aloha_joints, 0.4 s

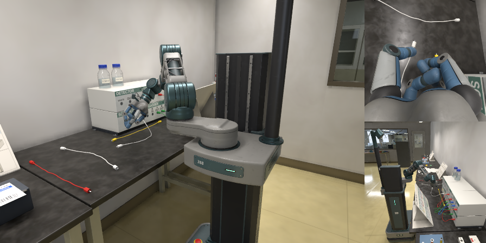R joints 84 51 46 93 -61 46 38, 9 -547 891, 66 -20 -72, -53 -81 -26, 9, tips 0 -41 158, 4 0 151, 0 -13 138, 23 0 98. Torso joints 576. Base. Camera 811 331 1250, -80 -53 -29, -55 84 -2
[1.469, 0.895, 0.806, 1.626, -1.073, 0.804, 0.662, 0.06, 0.000, -0.041, 0.158, 0.004, 0.000, 0.151, 0.000, -0.013, 0.138, 0.023, 0.000, 0.098, 0.576, 0.000, 0.000, 0.000]

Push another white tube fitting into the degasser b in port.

[1.473, 0.756, 0.929, 1.506, -1.121, 0.906, 0.575, 0.10, 0.000, -0.041, 0.158, -0.010, 0.000, 0.141, 0.000, -0.006, 0.144, 0.023, 0.000, 0.098, 0.576, 0.000, 0.000, 0.000]
